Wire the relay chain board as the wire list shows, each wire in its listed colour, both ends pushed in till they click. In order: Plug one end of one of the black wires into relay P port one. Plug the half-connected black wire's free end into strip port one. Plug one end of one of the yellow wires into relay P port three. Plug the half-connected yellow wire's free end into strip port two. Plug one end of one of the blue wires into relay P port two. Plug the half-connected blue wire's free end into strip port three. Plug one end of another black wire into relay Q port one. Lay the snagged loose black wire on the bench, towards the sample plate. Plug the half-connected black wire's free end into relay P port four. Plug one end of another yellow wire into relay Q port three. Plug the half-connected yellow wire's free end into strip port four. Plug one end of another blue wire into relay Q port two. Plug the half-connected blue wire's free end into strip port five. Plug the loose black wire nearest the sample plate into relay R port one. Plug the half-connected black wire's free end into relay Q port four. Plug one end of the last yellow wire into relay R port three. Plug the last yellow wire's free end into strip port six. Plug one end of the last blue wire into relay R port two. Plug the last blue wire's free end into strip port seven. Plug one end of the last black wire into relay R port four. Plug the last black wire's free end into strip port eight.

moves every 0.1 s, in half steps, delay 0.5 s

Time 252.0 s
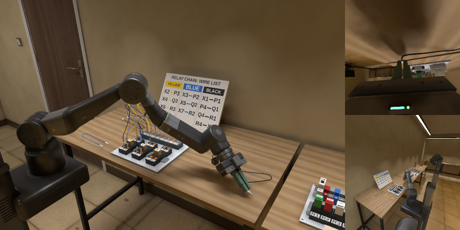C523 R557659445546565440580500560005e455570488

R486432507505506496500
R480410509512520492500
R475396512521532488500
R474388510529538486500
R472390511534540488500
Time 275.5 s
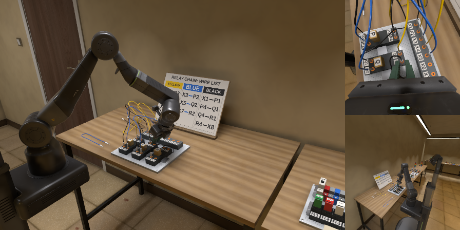C523 R468650533466584543574496567015e427531507

R548422488518556500511
R530414497520556504500
R511410504523554507500
R495408513525550510500
R484412523528548513500
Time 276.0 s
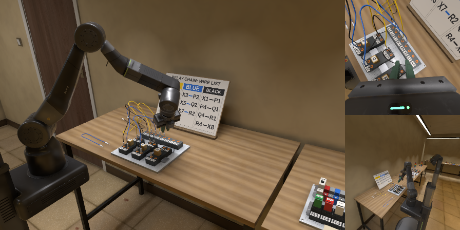C523 R484632526492580559595488530015e418522497

R471424541532544520500
R460440556533540527500
R456460570531536532500
R452480576531532536500
R451494574530528541500
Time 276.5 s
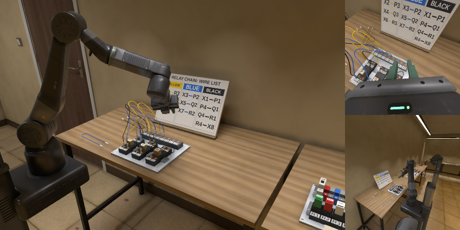C523 R487608529519566572598495478026e401511492

R452502571530526541500
R452504571529524542500
R454506571528524544500
R456506570527524547500
R456506570525524548500
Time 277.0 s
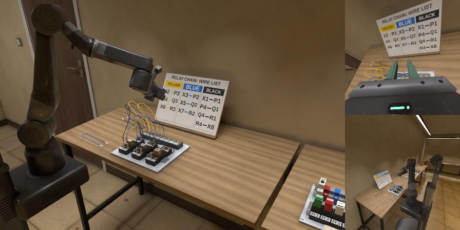C523 R475599547527551581580534451026e388506495

R456504570525522548500
R456504570525520548500
R456504570523520549500
R456506570521520550500
R456504570521520550500
